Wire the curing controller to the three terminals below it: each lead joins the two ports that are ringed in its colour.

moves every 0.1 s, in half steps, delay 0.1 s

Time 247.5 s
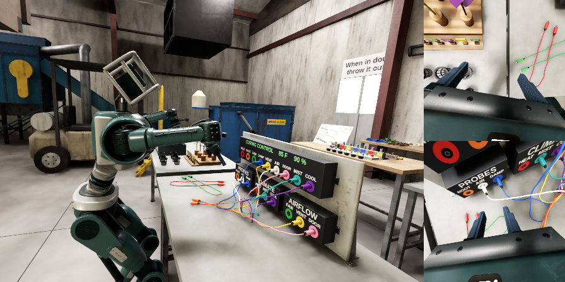C509 R521579531556582506510500401038e499524454 L453564613537593504509500400110e361535621

R491560609501508498500
R500564608501508498500
R506570598501506498500e455544603
R507576583501504498500
R508570562
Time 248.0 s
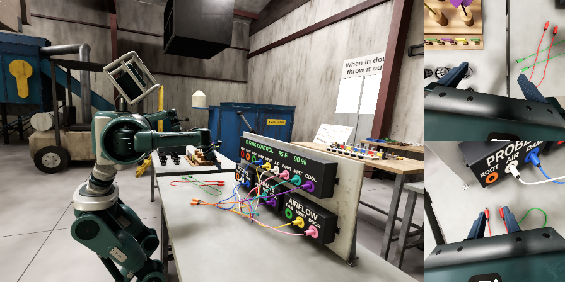C509 R520597557558582502503499400038e488537483 L453564613537593504509500400110e361535621

R506556538503500499500
R505536517
R502516505
hold
R502500501500500500500
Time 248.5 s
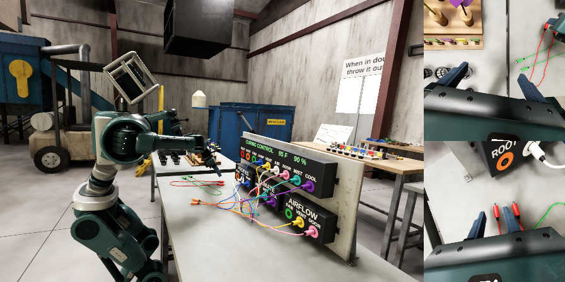C509 R520605562558581502503500400038e484543488 L453564613537593504509500400110e361535621

hold
hold
hold
R504518499500502500500
R509534499500504500500
R507542498498504499500
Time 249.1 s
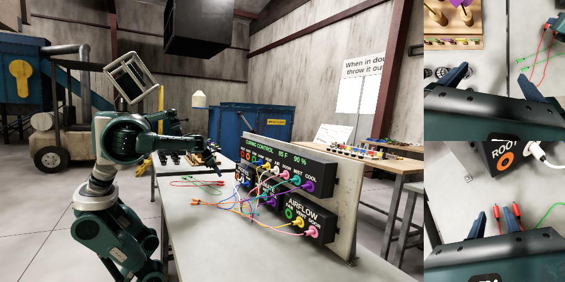C509 R521607562558581502502500400038e483545489 L453564613537593504509500400110e361535621

R504538499
R502532501
R502528501
R500516500
hold
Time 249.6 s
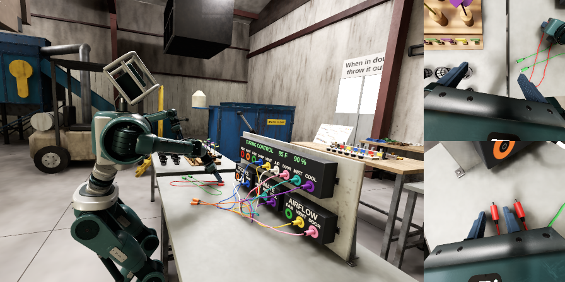C509 R522616562559581500501499400038e480550491 L453564613537593504509500400110e361535621

hold
hold
hold
R500500500500502500462
hold
hold
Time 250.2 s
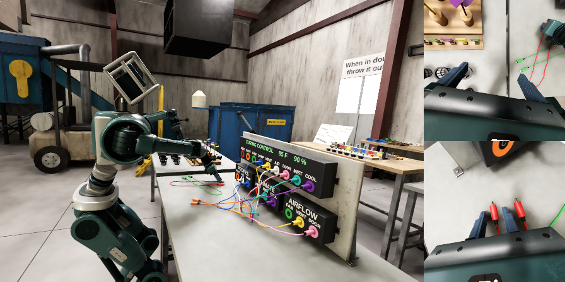C509 R522616562559581500500500400025e480550491 L453564613537593504509500400110e361535621

hold
hold
hold
hold
hold
R499480496500498500500e512480489
